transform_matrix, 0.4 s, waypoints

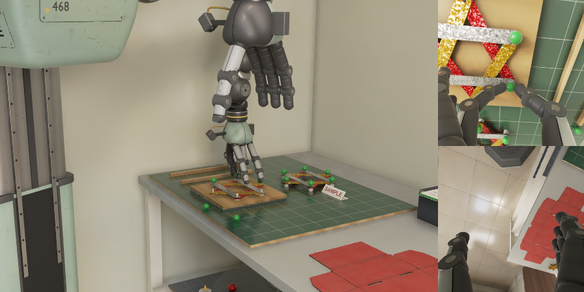R 513 -21 357, 0 0 -100, 0 100 0, 126, tips 0 -75 145, 23 74 147, 0 74 147, -23 74 147. L 111 532 55, 0 1 -100, -91 42 0, 11, tips 0 14 145, 23 -91 138, 0 -14 147, -23 -91 138. Base. Camera 948 -688 487, -58 78 -24, 81 59 0
right matrix: -1.000 0.000 -0.002 0.513 0.000 1.000 -0.002 -0.021 0.002 -0.002 -1.000 0.357; gripper: 0.126; thumb: 0.000 -0.075 0.145; index: 0.023 0.074 0.147; middle: 0.000 0.074 0.147; ring: -0.023 0.074 0.147
left matrix: -0.423 -0.906 0.001 0.111 -0.906 0.423 0.011 0.532 -0.011 0.004 -1.000 0.055; gripper: 0.011; thumb: 0.000 0.014 0.145; index: 0.023 -0.091 0.138; middle: 0.000 -0.014 0.147; ring: -0.023 -0.091 0.138
base: 0.000 0.000 0.000

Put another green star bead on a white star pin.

right matrix: -1.000 0.000 -0.001 0.513 0.000 1.000 -0.001 -0.021 0.001 -0.001 -1.000 0.357
left matrix: -0.422 -0.906 0.000 0.111 -0.906 0.422 0.011 0.532 -0.010 0.004 -1.000 0.054; gripper: 0.015; thumb: 0.000 0.016 0.145; index: 0.023 -0.091 0.137; middle: 0.000 -0.016 0.147
